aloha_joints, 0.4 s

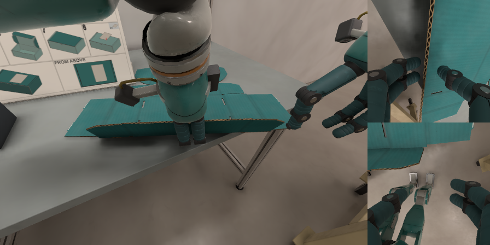R joints 66 74 -68 124 -94 72 -29, 356 -217 84, -2 15 -99, 5 -99 -15, 60, tips 0 -39 146, 12 38 147, -12 38 147. L joints 66 29 -70 116 -137 91 99, 389 -12 50, 36 -11 -93, 93 11 35, 23, tips 0 21 145, 12 -19 147, -12 -20 147. Torso joints 485. Base. Head 0 44. Camera 190 0 245, 72 0 -70, 0 -100 0
[1.156, 0.508, -1.222, 2.016, -2.384, 1.591, 1.722, 0.18, 0.000, 0.021, 0.145, 0.012, -0.019, 0.147, -0.012, -0.020, 0.147, 1.148, 1.294, -1.183, 2.161, -1.645, 1.262, -0.512, 0.47, 0.000, -0.039, 0.146, 0.012, 0.038, 0.147, -0.012, 0.038, 0.147, 0.485, 0.000, 0.000, 0.000, 0.002, 0.770]

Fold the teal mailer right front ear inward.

[1.156, 0.507, -1.222, 2.016, -2.384, 1.591, 1.722, 0.07, 0.000, 0.014, 0.145, 0.012, -0.010, 0.147, -0.012, -0.012, 0.147, 1.115, 1.259, -1.204, 2.134, -1.698, 1.237, -0.511, 0.48, 0.000, -0.039, 0.146, 0.012, 0.038, 0.147, -0.012, 0.038, 0.147, 0.485, 0.000, 0.000, 0.000, 0.000, 0.768]
